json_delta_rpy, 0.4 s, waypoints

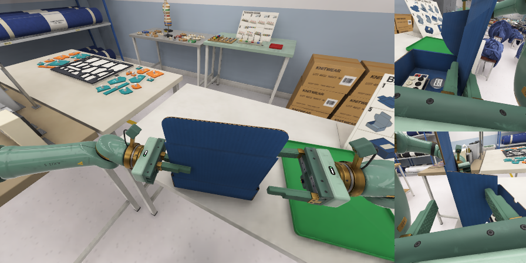R 390 -132 991, 7 99 -8, 99 -6 9, 85. L 399 64 954, -4 -100 -8, -100 5 -8, 9. Base. Head 7 44. Camera 185 10 1288, 71 9 -69, 13 -99 0

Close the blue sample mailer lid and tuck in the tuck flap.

{"right": {"position": {"x": -2.4, "y": 42.6, "z": -0.7}, "rotation": {"roll": 0.1, "pitch": 0.0, "yaw": 0.4}, "grip": 0.41}, "left": {"position": {"x": -0.9, "y": -1.0, "z": -0.4}, "rotation": {"roll": 0.3, "pitch": 0.0, "yaw": -0.9}, "grip": 0.00}}
